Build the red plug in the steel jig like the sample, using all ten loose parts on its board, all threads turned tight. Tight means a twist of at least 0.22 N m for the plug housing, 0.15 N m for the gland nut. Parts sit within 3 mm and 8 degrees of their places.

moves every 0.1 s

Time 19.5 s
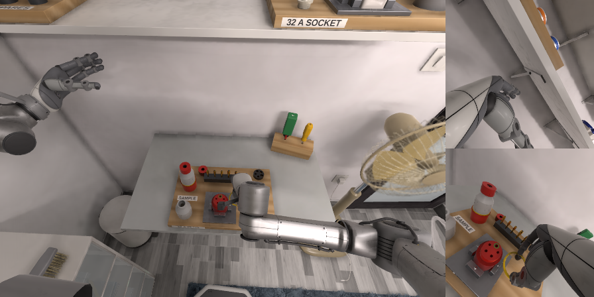C550 R511670338500600500487500599026t514521634i517578635m507548568r489546560e598623283 L414568374593490534534503406104t509510633i525388635m507387635r489387631e364510280

R456498500500491501500t500513497e469501520
R466504500500493500500t500513497
R477508500500495500500t500513497
R489506500t500513498
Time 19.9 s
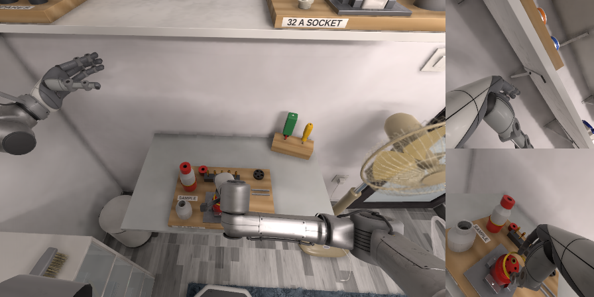C550 R496672339501600500477500597026t514521634i517578635m507548568r489546560e588624288 L414568374593490534534503406104t509510633i525388635m507387635r489387631e364510279

Rt500513498
Rt500513498
Rt500513497
Rt500513497
Rt500513497
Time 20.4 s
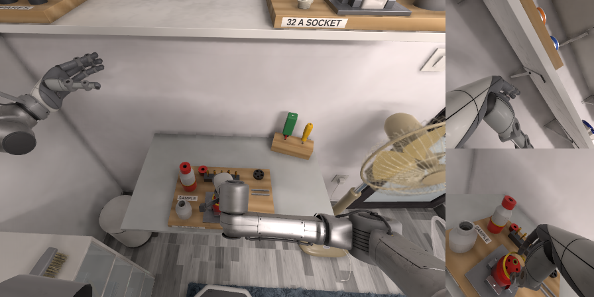C550 R495672339500600500476500597026t514522634i517578635m507548568r489546560e587624288 L414567374593490534534503406104t509510633i525388635m507387635r489387631e364510280

R500504499t500513498
R500508499t500513498
R500511498t500511498i501489498m500500501r500500501
R501511498t500503499i500498500m500499505r500498505
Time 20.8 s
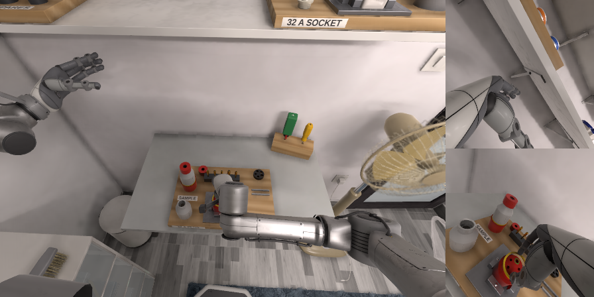C550 R495673339500600500476500597026t514522634i517578635m507548568r489546560e587625287 L414568374593490534534503406104t509510633i525388635m507387635r489387631e364510280

R501509499t499495500i499507501m500500506r500497507
Rt499491500i499510500m500498509r500499506
Ri499510500m500499508r500500506
Rt499495500i500504500r500500505
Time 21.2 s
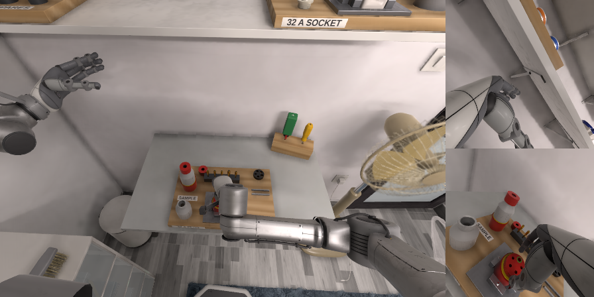C550 R495676339500600500476500597035t513516634i516586635m507547577r489544567e586626287 L414568374593490534534503406104t509510633i525388635m507387635r489387631e364510280

hold
hold
R501495499
R501489499t501503500i500498500
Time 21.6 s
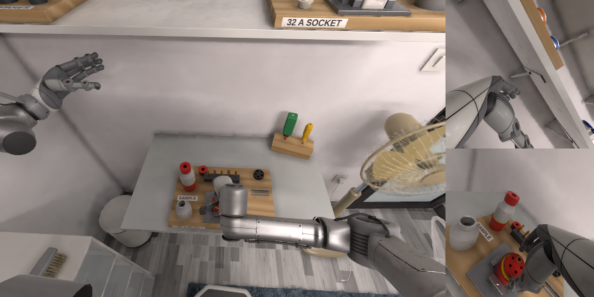C550 R495675339500600500476500597039t512513634i516588635m507547580r489544572e586625287 L414568374593490534534503406104t509510633i525388635m507387635r489387631e364510280

R502489501500500502500t501506500i500495500
R504492504499500504500t502509500i500492500e507493505
R510494511498501507500t502509500i500490500e514492504
R515494517498502510500t501508500i500489500e520491501
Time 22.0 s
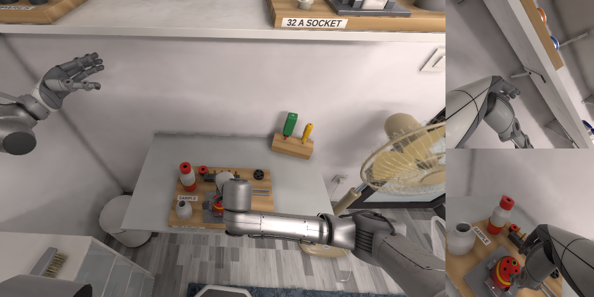C550 R497672341495600498477500597026t514521634i516580636m507547580r489544572e590624288 L414568374593490534534503406104t509510633i525388635m507387635r489387631e364510280

R520496523497502514500t501507501i500489500
R523497527497503516500t501508501i500495500
R524498529497503517500t500501500
R524499529497503518500t500504498i501492498m500500499r500500499
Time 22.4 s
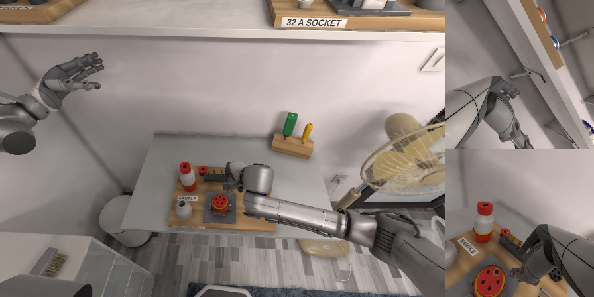C550 R503670350477597495480501598014t515529635i516571636m507547580r489544572e599620285 L414567374594490534534503406104t509510633i525388635m507387635r489387631e364510279

R524501529497503518500t500502500i500498500m500501500r500499500
R525502529498503518500t500503500i500498500e518489498
R524503528498503517500t501508498i501494498m500500498r500500498
R522504526499503516500t500501500i499501500m499500500r500501500
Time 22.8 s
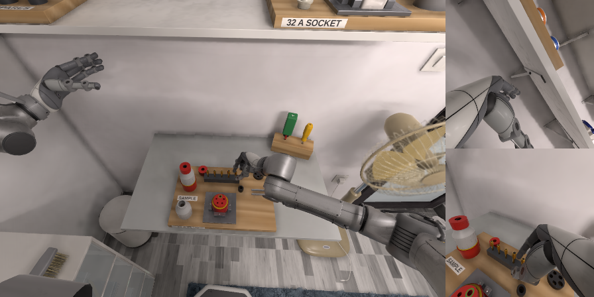C550 R512670364451587491484501599007t516534634i517566635m507547580r489543571e607617284 L414568374593490534534503406104t509510633i525388635m507387635r489387631e363510280

R518504521499502513500i499503501m500500501
R513503515499502509500m500500501r500500501
R507502507
R503502501500501502500
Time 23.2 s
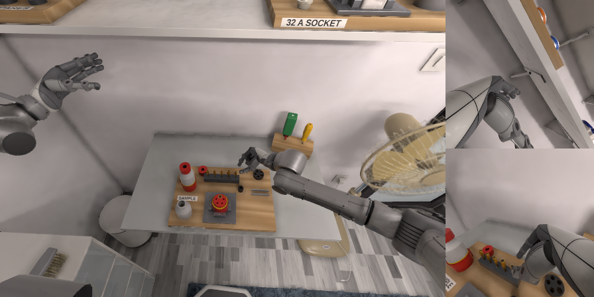C550 R516671370440579491486501599009t516533634i516568636m507547580r489544571e609614285 L414568374593490534534503406104t509510633i525388635m507387635r489387631e363510279

hold
hold
hold
hold
hold
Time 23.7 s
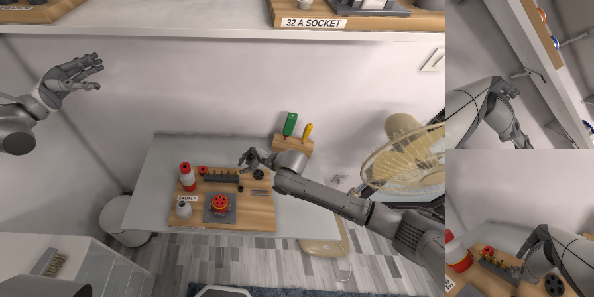C550 R517671371439579491487500599009t516532634i516568636m507547580r489544571e609615285 L414568374593490534534503406104t509510633i525388635m507387635r489387631e363510279

R500501498
hold
R501501498
hold
hold
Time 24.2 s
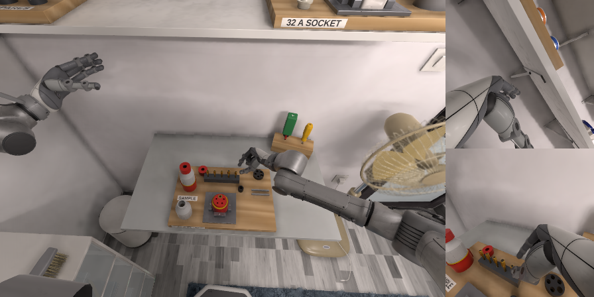C550 R517671370439579491487500599009t516532634i516568636m507547580r489544571e609615284 L414568374593490534534503406104t509510633i525388635m507387635r489387631e363510279

R496510499
R492518499
R491520498
R493515498
